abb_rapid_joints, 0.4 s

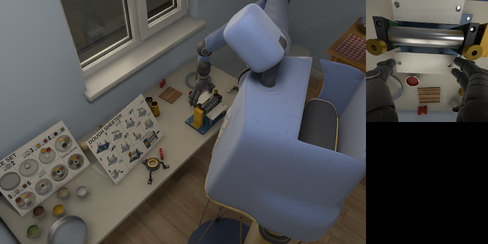R joints 71 87 -112 113 -51 -16 42, 420 -626 121, 1 0 -100, 37 93 0, 139, tips 0 -87 176, 15 75 177, -15 74 177. Torso joints 911. Base. Camera 46 692 1523, 23 -60 -77, -93 -36 0
MoveAbsJ [70.9,87.3,-111.7,113.2,-51.5,-16.4,42.3], vmax, fine, tool0;
g_MoveTo 138.8;
Set_thumb [0.0,-86.8,175.5];
Set_index [15.2,74.7,177.5];
Set_middle [-15.2,74.5,177.4];
Set_torso [911.3];
Set_base [0.0,0.0,0.0];

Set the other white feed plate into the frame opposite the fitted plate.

MoveAbsJ [70.6,87.2,-111.9,113.2,-51.0,-16.5,41.8], vmax, fine, tool0;
g_MoveTo 123.5;
Set_thumb [0.0,-77.9,178.2];
Set_index [15.2,68.7,178.5];
Set_middle [-15.2,67.6,178.5];
Set_base [-0.1,0.0,0.0];
